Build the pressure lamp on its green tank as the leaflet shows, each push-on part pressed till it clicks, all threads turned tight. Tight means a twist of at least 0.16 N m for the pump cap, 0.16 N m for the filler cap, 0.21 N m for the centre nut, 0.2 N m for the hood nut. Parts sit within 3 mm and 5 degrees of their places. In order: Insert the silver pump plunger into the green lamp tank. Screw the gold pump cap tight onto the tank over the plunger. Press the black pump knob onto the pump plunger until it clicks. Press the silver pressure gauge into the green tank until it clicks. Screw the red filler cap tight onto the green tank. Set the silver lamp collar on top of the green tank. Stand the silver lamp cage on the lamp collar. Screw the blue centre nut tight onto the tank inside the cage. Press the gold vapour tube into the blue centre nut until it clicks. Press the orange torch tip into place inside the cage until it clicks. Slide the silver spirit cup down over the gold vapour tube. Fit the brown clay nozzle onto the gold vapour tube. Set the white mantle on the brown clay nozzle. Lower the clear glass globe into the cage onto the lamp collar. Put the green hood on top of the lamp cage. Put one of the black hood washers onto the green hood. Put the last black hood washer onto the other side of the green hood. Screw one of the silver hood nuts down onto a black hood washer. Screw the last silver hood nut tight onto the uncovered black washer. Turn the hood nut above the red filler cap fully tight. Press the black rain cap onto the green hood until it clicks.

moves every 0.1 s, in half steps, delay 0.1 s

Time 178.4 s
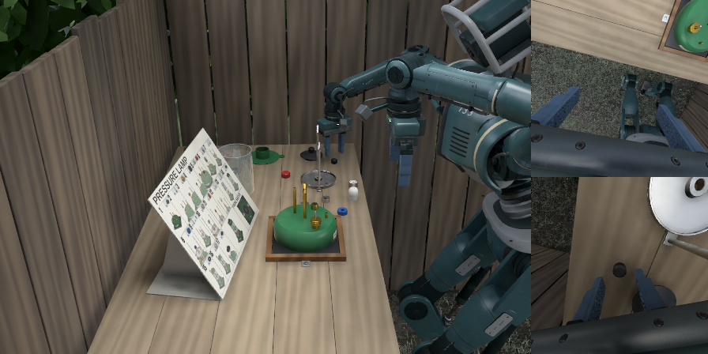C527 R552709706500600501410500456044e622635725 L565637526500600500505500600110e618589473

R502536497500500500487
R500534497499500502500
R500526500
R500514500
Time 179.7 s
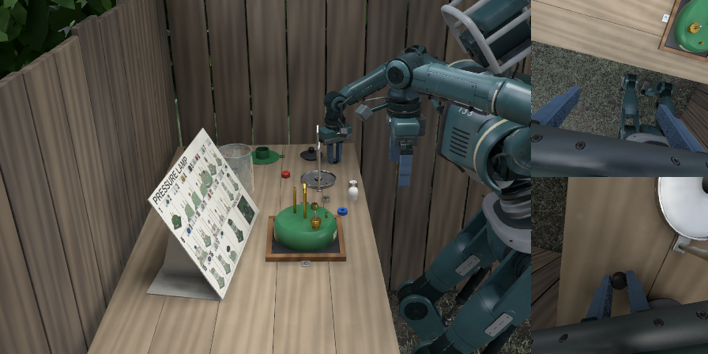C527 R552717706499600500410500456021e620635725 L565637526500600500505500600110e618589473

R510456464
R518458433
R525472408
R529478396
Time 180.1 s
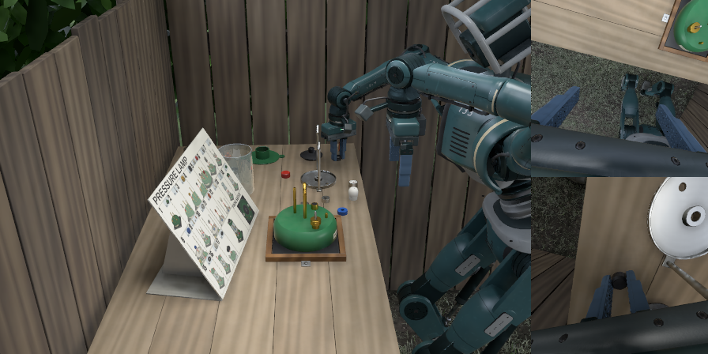C527 R556709693499600501410499456021e622634725 L565637526500600500505500600110e618589473

R530478395
R530478395e464484490
R527478395
R526478394
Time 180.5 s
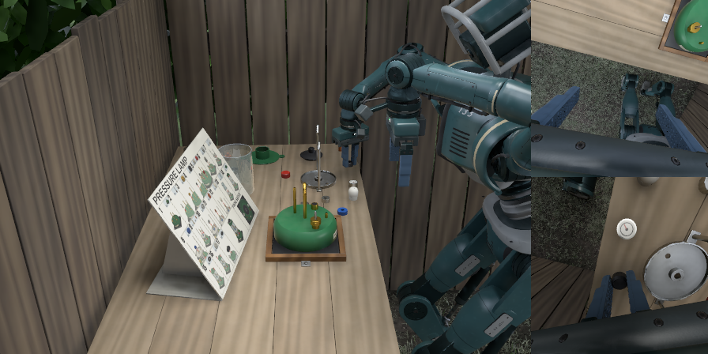C527 R562704670499600501410499456021e614631723 L565638526500600500505500600110e619590474

R521478393
R513478394
R506476394
R497476392
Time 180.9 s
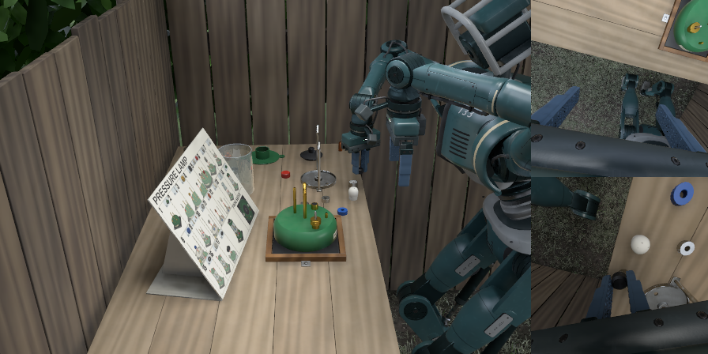C527 R566699647499600501410499456021e596627714 L565637526500600500505500600110e619589474

R486476393e404472424
R475476395e410472414
R466476396e421476412
R458476400
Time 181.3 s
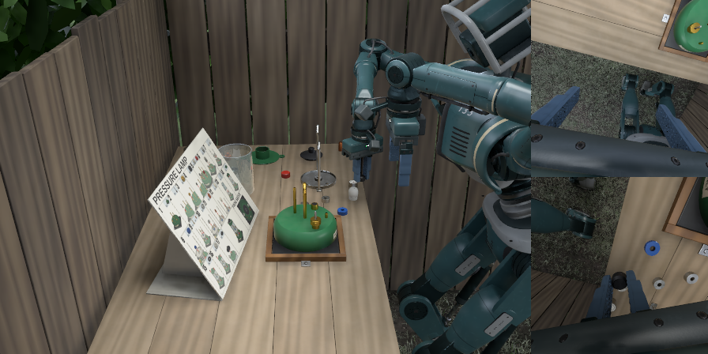C527 R563694627499600500410500456021e581622701 L565637526500600500505500600110e618589473

R450476407
R444476409
R437478411
R432478415
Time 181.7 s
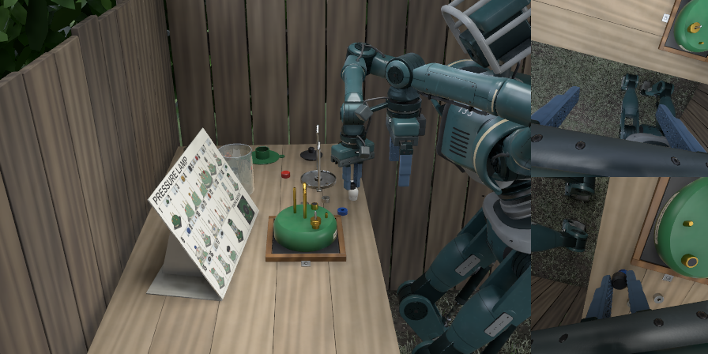C527 R550689604500600500410500457021e566620676 L565637526500600500505500600110e618589473

R430478417
R430478417
R430478417e484498405
R432478421e490498402
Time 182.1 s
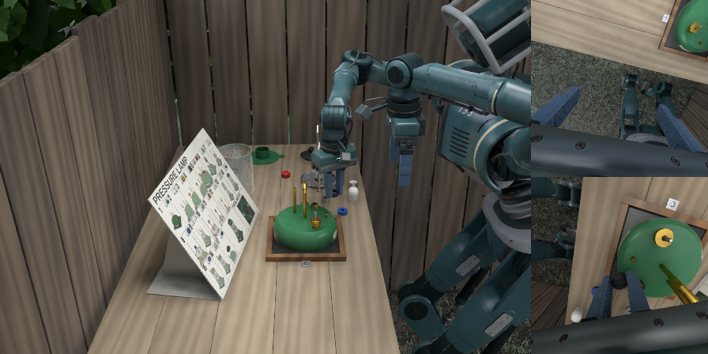C527 R536684585500600500410500457021e561620656 L565637526500600500505500600110e618589473

R436482429
R455504450
R474522475
R489520494
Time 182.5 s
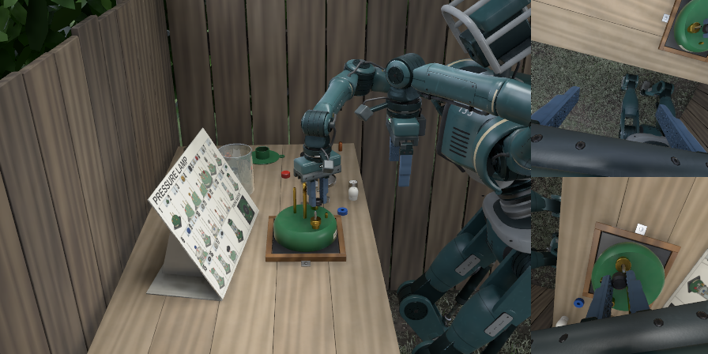C527 R526684574500600500410500457021e560622641 L565637526500600500505500600110e618589473

hold
hold
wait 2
R498504499
R498508499
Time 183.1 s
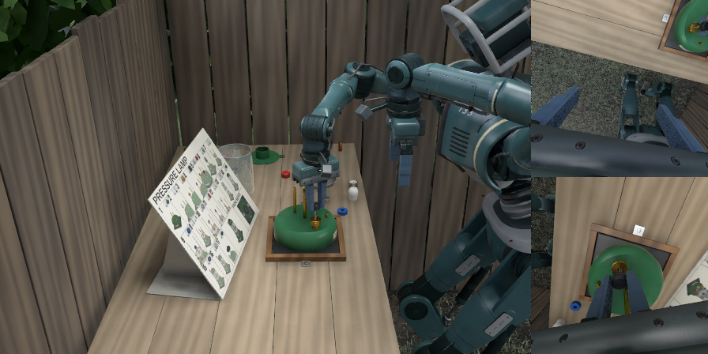C527 R526685574500600500410500456021e560623641 L565637526500600500505500600110e618589473

R498510499
R499510502
R500510500
R500512500
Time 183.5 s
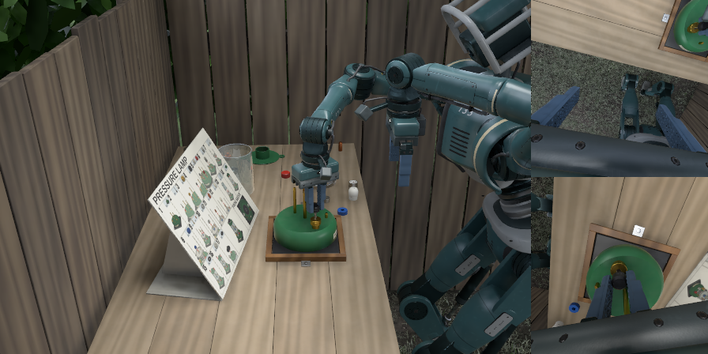C527 R525687573500600500410499456021e560624641 L565637526500600500505500600110e618589473

R500512500
R502510501
R502510501
R500514503
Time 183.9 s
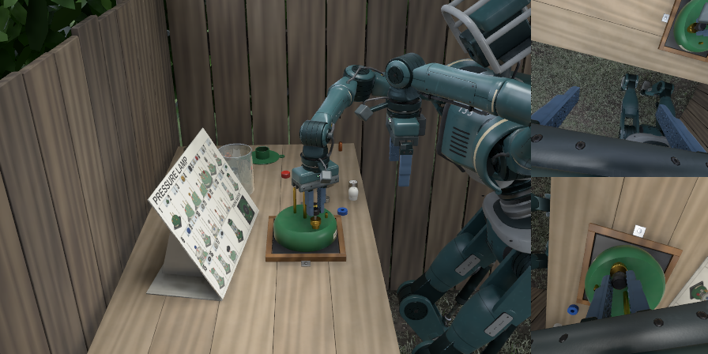C527 R526689574499600500410499456021e560625641 L565637526500600500505500600110e618589473

R500518503
R502522501
hold
hold
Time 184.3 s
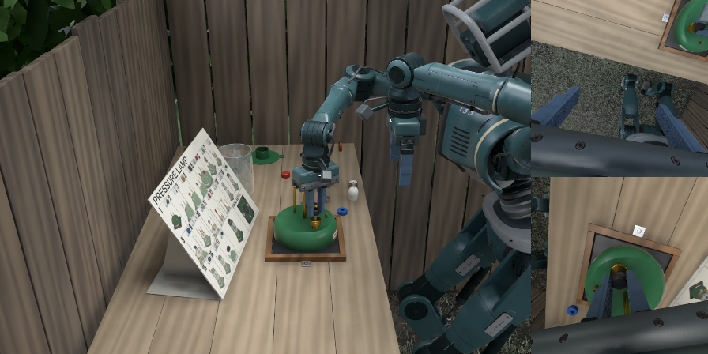C527 R526689574499600499410499457021e560625641 L566637526500600500505500600110e618589473

R500526503
R500530503
R502534504
R502536504
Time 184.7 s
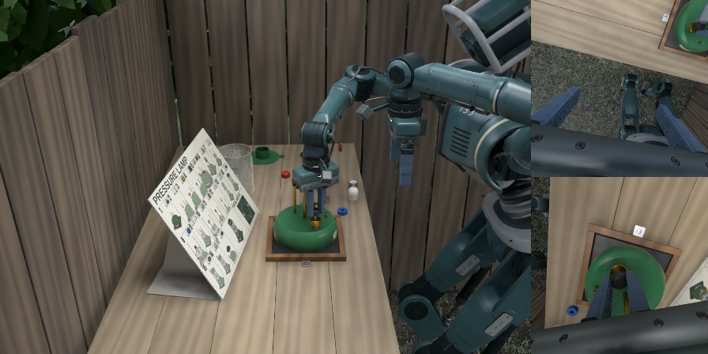C527 R526689574499600499410498457021e560625641 L566637526500600500505500600110e618589473

hold
hold
hold
R502524501
R502518501
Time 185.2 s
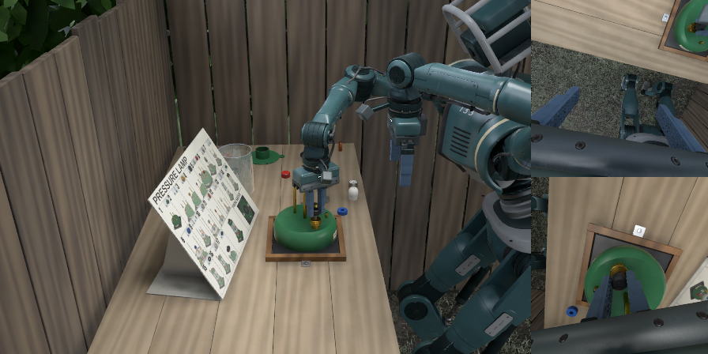C527 R526690574498600499410498457021e559626641 L566637526500600500505500600110e618589473

R500510500
R501502498
hold
R501502498498500499500
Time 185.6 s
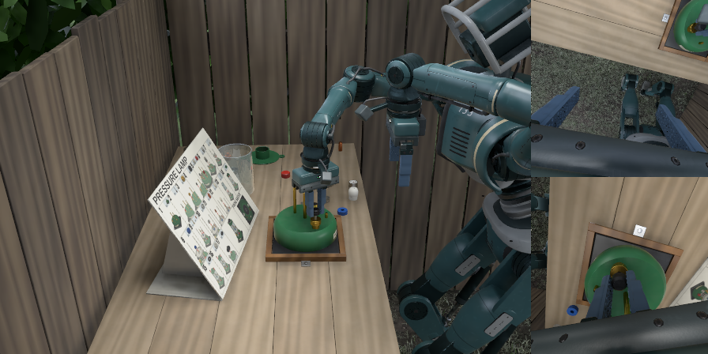C527 R526690574499600500410499456021e560625641 L565637526500600500505500600110e618589473

hold
hold
R500502500500500500510
hold
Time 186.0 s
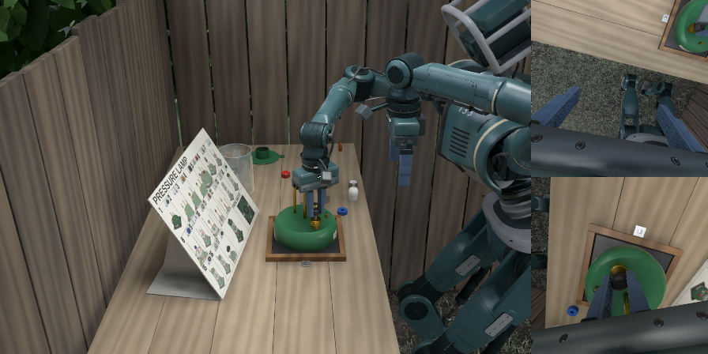C527 R526690574500600499410499456021e560625641 L565637526500600500505500600110e618589473

hold
hold
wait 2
R503470502
R510446510500498500519
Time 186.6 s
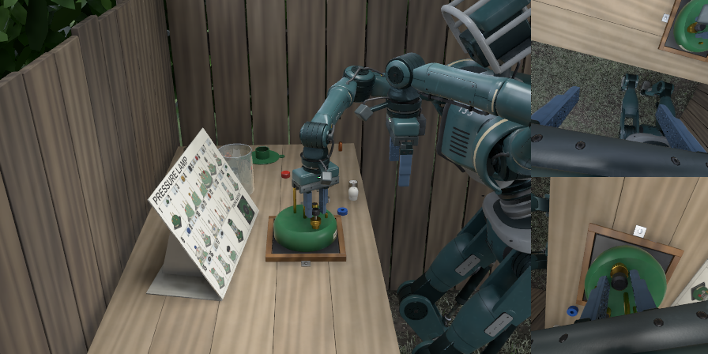C527 R526690574500600499410499456031e560626641 L565637526500600500505500600110e618589473

R533452536500496500500
R559478561500492500500
R570492573501490498500
R573494576501490498500
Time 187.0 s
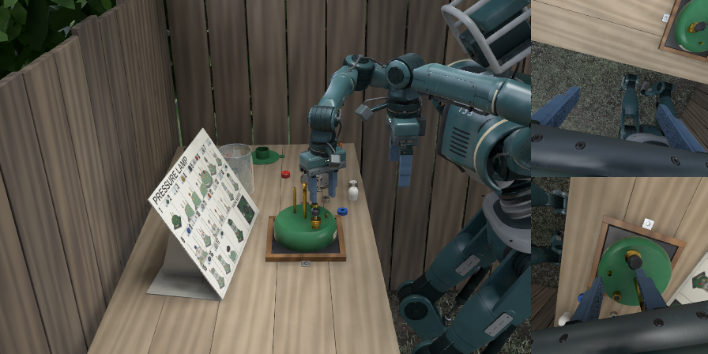C527 R532681581499600499411499454050e560619652 L565637526500600500505500600110e618589473

R573496576501490498500
R569498578501492498500e527486586
R564504581501492498500e532490587
R558512585501490498500e536500588
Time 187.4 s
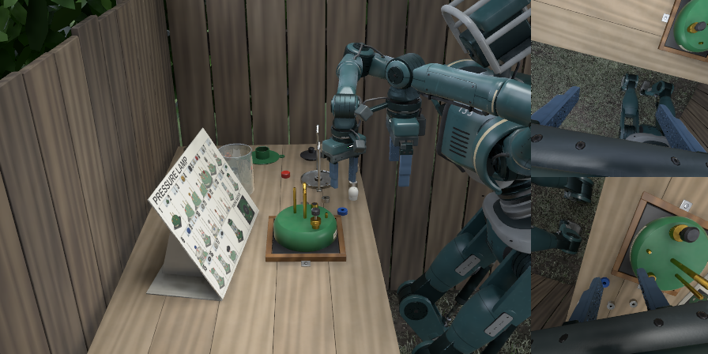C527 R547680598499600499415499448050e565616671 L565637526500600500505500600110e618589473

R549520590501490498500e542510590
R540526593501490498500e548516589
R530532596501490498500e553522586
R522536593501490498500e558524582
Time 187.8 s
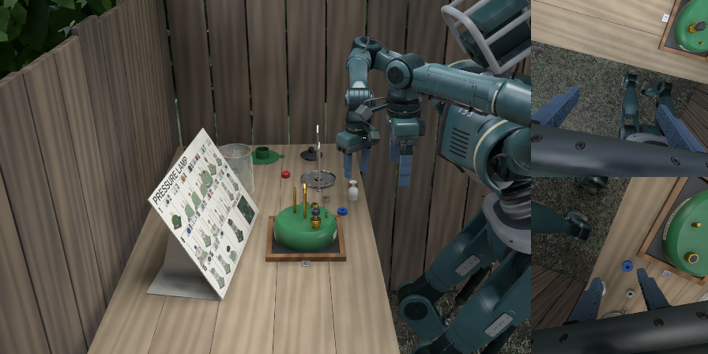C527 R558684617499600499419499441050e573618691 L565637526500600500505500600110e618589473

R514542594501492498500
R510544593500492500500
R507546593500492500500
R505546592501492498500
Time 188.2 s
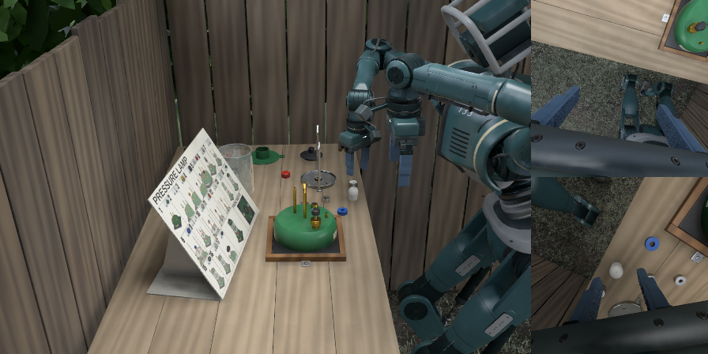C527 R561693640499600499424499436050e591626711 L565637526500600500505500600110e618589473

R505544589503492500500
R504544581502492501500
R504546554e540514520
R502544527500498500500
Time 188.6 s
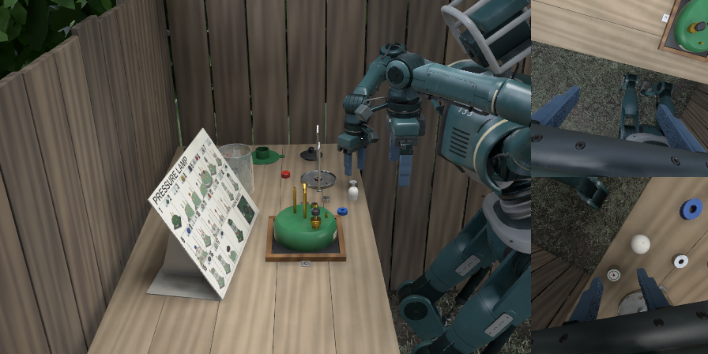C527 R562702656499600500427499432050e602631718 L565637526500600500505500600110e618589473

R500526507
hold
hold
hold
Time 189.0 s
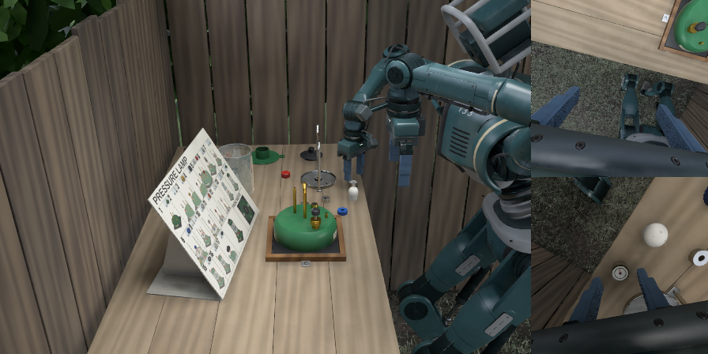C527 R562708660499600500428499431050e604632719 L565637526500600500505500600110e618589473

hold
R498520499500500500487
R498540499
R500540500
R500528500
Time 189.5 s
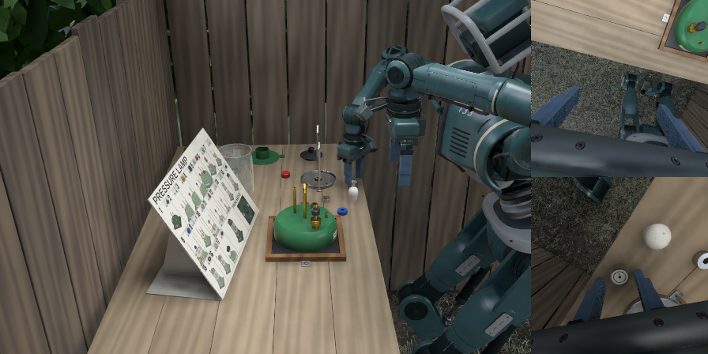C527 R562712660500600500428500431038e603634719 L565637526500600500505500600110e618589473

R500514500
hold
hold
R500500500500500500479
hold
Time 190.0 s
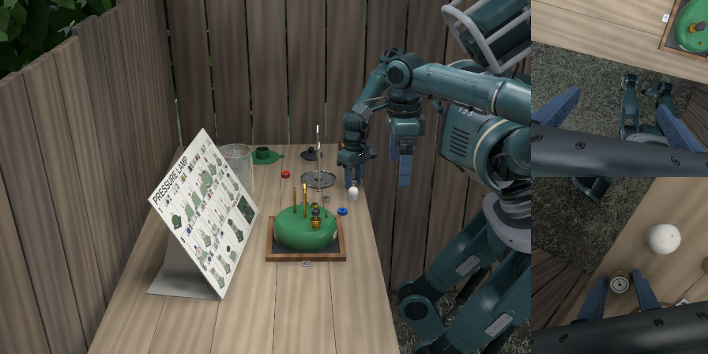C527 R562716659500600500428499431037e602635718 L565637526500600500505500600110e618589473

hold
hold
hold
hold
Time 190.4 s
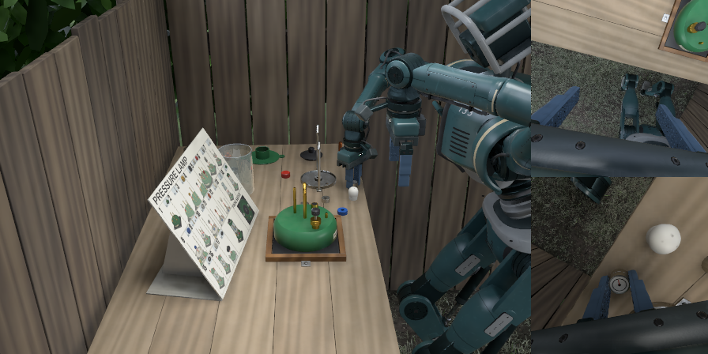C527 R562716659500600500428499431027e602635718 L565637526500600500505500600110e618589473

R498468499
R496438492
R487432465
R474446435
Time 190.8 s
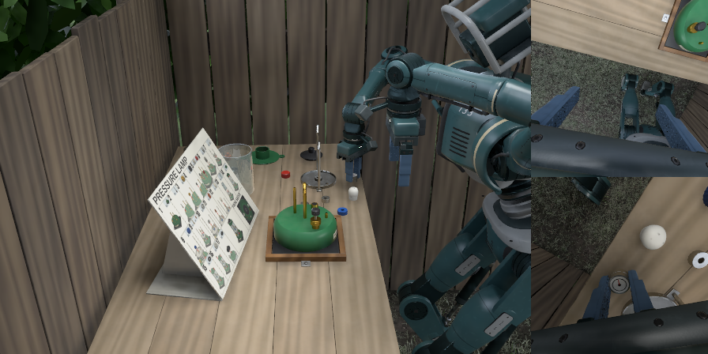C527 R561708658499600500428499431027e603633719 L565637526500600500505500600110e618589473

R464462415501502498500e416472448
R462474405e408476432
R461478402e415480427
R463480401499502502500e424484425
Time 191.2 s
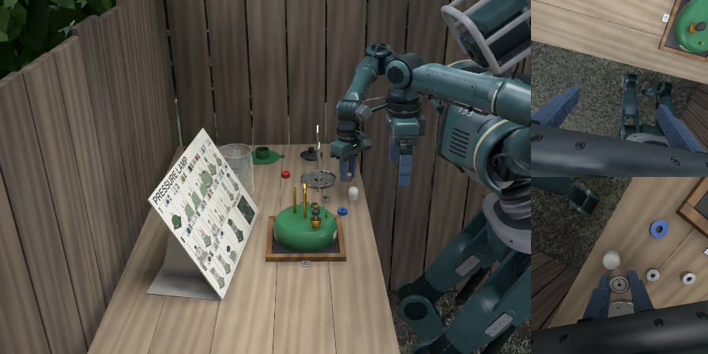C527 R554700639500600500427500432027e587628708 L565637526500600500505500600110e618589473

R460480401
R460478401
R463480404498502499500
R461480402
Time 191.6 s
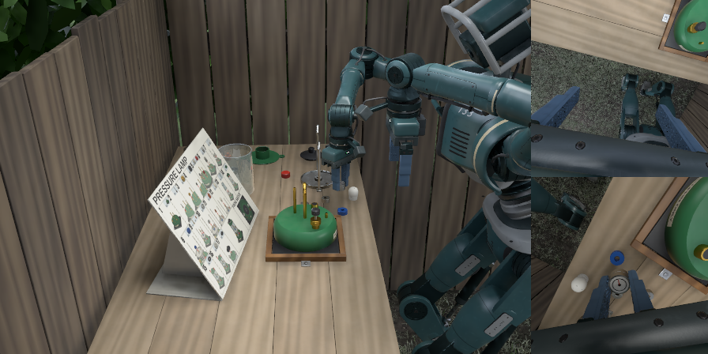C527 R546695618500600500426500432027e572625690 L565637526500600500505500600110e619589474

R461480402499502502500
R461478402
R463480406499502502500
R464484415e482494415
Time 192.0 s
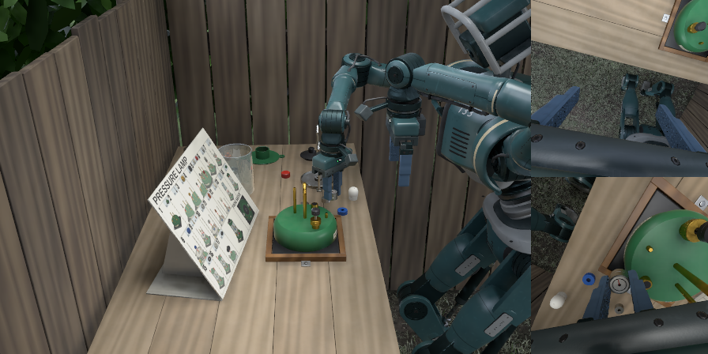C527 R538691596500600500425500434027e563625670 L565637526500600500505500600110e619589474

R475504443
R487522470
R496522492
hold
